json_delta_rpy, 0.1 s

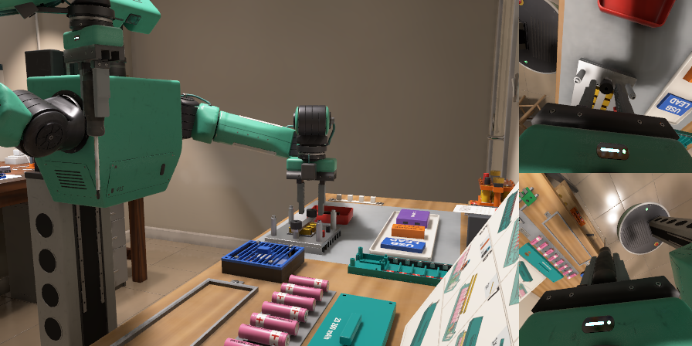R 333 -327 304, -1 0 -100, -95 32 1, 29. L 536 122 64, 0 0 -100, 99 16 0, 35. Base. Camera 877 -852 309, -43 89 -15, 90 44 -1

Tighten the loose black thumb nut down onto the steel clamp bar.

{"right": {"grip": 0.00}, "left": {"position": {"x": 0.3, "y": -0.2, "z": 0.0}, "rotation": {"roll": 0.1, "pitch": 0.0, "yaw": 0.3}, "grip": 0.00}}
